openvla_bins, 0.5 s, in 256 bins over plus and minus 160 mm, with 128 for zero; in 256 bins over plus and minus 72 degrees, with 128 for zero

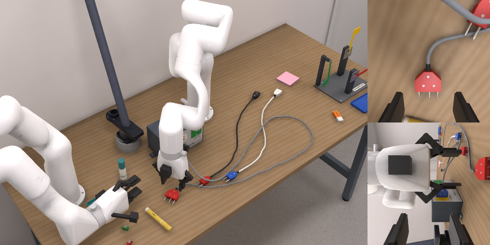R -167 216 1623, 69 -50 52, 1 73 68, 52. L -38 207 1703, 1 73 68, 89 30 -34, 62. Camera 2190, -1 -73 -68

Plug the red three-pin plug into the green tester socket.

128 128 128 128 128 128 149 128 149 149 128 128 128 178
